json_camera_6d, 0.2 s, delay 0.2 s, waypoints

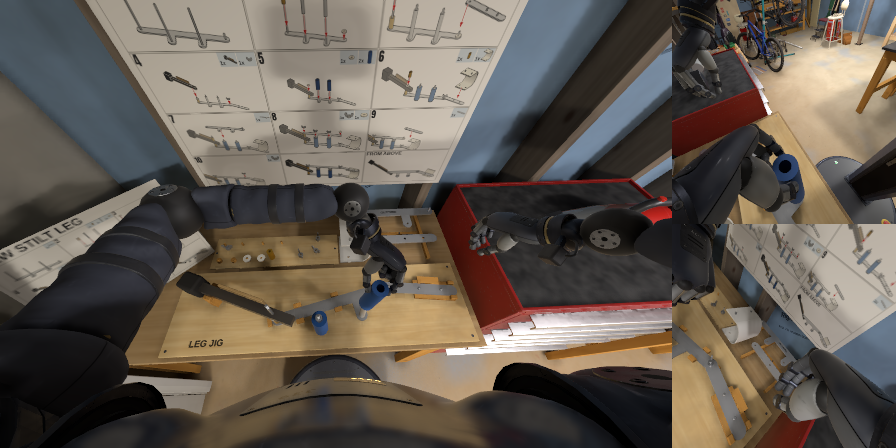R 348 58 545, -9 60 79, -47 -73 50, 3, tips 15 38 125, 21 56 125, 4 56 125, -13 57 122, -28 58 109. L 99 149 510, -15 86 48, -99 -15 -5, 19, tips 15 -23 124, 15 -69 125, 6 -45 63, -10 -43 56, -22 -41 51. Base. Camera 724, 0 -59 -80
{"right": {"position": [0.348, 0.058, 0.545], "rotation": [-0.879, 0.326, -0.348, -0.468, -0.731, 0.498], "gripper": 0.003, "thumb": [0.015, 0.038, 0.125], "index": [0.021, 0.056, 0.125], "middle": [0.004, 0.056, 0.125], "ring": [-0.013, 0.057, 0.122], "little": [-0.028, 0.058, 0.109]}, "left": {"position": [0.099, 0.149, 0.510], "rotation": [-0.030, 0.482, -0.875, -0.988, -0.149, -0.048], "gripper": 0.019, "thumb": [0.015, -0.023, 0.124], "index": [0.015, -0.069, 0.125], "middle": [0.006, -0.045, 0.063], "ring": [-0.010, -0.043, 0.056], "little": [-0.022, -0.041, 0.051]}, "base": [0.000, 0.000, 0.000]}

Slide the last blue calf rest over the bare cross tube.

{"right": {"position": [0.347, 0.057, 0.545], "rotation": [-0.879, 0.326, -0.348, -0.468, -0.730, 0.498], "gripper": 0.003, "thumb": [0.015, 0.038, 0.125], "index": [0.021, 0.056, 0.125], "middle": [0.004, 0.056, 0.125], "ring": [-0.013, 0.057, 0.122], "little": [-0.028, 0.058, 0.109]}, "left": {"position": [0.087, 0.151, 0.514], "rotation": [-0.075, 0.479, -0.874, -0.996, -0.086, 0.038], "gripper": 0.004, "thumb": [0.016, -0.043, 0.118], "index": [0.018, -0.047, 0.119], "middle": [0.006, -0.045, 0.063], "ring": [-0.010, -0.042, 0.056], "little": [-0.021, -0.041, 0.052]}, "base": [0.000, 0.000, 0.000]}
